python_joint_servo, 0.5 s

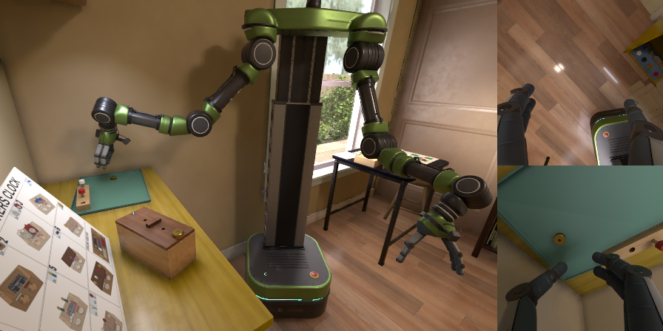R joints 72 37 69 -38 -97 -82, 224 -853 915, 11 -25 -96, 99 14 8, 37, tips 0 -28 146, 12 26 147, -12 27 147. L joints 16 22 68 41 -100 58, 613 281 767, 22 -6 -97, -25 -97 0, 126, tips 0 75 145, 12 -74 147, -12 -74 147. Torso joints 615. Base. Camera 1159 -273 1258, -94 2 -34, 1 100 3
right.servo_j([1.253, 0.645, 1.200, -0.657, -1.690, -1.424])
right.gripper.move(0.037)
right.move_thumb(0.000, -0.028, 0.146)
right.move_index(0.012, 0.026, 0.147)
right.move_middle(-0.012, 0.027, 0.147)
left.servo_j([0.279, 0.386, 1.179, 0.714, -1.739, 1.015])
left.gripper.move(0.126)
left.move_thumb(0.000, 0.075, 0.145)
left.move_index(0.012, -0.074, 0.147)
left.move_middle(-0.012, -0.074, 0.147)
torso.move(0.615)
base.move(0.000, 0.000, 0.000)

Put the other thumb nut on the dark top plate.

right.servo_j([1.299, 0.765, 0.922, -0.679, -1.661, -1.634])
left.servo_j([0.280, 0.387, 1.177, 0.714, -1.739, 1.014])
